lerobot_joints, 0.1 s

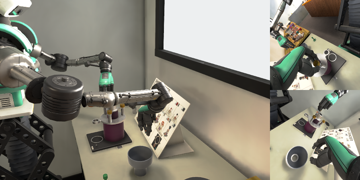R joints 63 57 -72 74 114 -72 -83, 483 -289 195, 0 0 -100, 1 100 0, 30, tips 14 24 124, 24 69 125, 6 69 126, -10 40 66, -22 39 59. L joints 47 36 -53 99 88 -82 -58, 396 51 225, 0 0 -100, 31 95 0, 18, tips 14 -29 124, 24 -61 125, 6 -62 125, -10 -43 56, -22 -42 51. Torso joints 370. Base. Camera 172 -972 651, 34 87 -35, 93 -37 -2
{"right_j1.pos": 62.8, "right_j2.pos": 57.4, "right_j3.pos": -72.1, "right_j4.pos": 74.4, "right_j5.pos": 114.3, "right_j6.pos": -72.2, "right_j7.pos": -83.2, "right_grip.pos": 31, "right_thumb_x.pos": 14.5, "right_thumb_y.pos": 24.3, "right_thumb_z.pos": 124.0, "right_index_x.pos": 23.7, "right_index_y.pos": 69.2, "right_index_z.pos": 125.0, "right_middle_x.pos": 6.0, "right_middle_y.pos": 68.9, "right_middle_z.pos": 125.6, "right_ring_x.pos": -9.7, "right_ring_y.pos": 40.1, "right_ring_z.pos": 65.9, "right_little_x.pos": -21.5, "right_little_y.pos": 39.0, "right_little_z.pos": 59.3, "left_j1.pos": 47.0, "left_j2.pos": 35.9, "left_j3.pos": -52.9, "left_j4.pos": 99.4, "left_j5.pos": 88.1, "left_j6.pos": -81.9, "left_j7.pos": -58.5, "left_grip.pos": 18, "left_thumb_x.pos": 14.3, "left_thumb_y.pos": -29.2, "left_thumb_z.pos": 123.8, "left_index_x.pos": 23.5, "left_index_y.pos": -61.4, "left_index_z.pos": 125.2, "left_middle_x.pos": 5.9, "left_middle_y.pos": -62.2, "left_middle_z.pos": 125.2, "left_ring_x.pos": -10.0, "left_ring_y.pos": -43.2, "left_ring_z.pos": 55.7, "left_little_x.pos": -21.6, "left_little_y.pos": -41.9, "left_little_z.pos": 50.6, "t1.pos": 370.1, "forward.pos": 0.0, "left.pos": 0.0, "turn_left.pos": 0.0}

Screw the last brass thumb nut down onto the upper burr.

{"right_j1.pos": 62.8, "right_j2.pos": 57.4, "right_j3.pos": -72.1, "right_j4.pos": 74.5, "right_j5.pos": 114.3, "right_j6.pos": -72.2, "right_j7.pos": -83.2, "right_grip.pos": 31, "right_thumb_x.pos": 14.1, "right_thumb_y.pos": 24.2, "right_thumb_z.pos": 124.0, "right_index_x.pos": 23.6, "right_index_y.pos": 68.6, "right_index_z.pos": 124.9, "right_middle_x.pos": 5.9, "right_middle_y.pos": 68.9, "right_middle_z.pos": 125.6, "right_ring_x.pos": -9.7, "right_ring_y.pos": 40.2, "right_ring_z.pos": 65.6, "right_little_x.pos": -21.4, "right_little_y.pos": 39.0, "right_little_z.pos": 59.3, "left_j1.pos": 46.5, "left_j2.pos": 35.2, "left_j3.pos": -53.5, "left_j4.pos": 98.4, "left_j5.pos": 87.7, "left_j6.pos": -81.6, "left_j7.pos": -60.1, "left_grip.pos": 3, "left_thumb_x.pos": 14.9, "left_thumb_y.pos": -39.5, "left_thumb_z.pos": 121.0, "left_index_x.pos": 22.8, "left_index_y.pos": -56.5, "left_index_z.pos": 123.2, "left_middle_x.pos": 5.8, "left_middle_y.pos": -56.7, "left_middle_z.pos": 122.9, "left_ring_x.pos": -10.1, "left_ring_y.pos": -42.8, "left_ring_z.pos": 55.8, "left_little_x.pos": -21.1, "left_little_y.pos": -41.5, "left_little_z.pos": 51.1, "t1.pos": 370.1, "forward.pos": 0.0, "left.pos": 0.0, "turn_left.pos": 0.0}
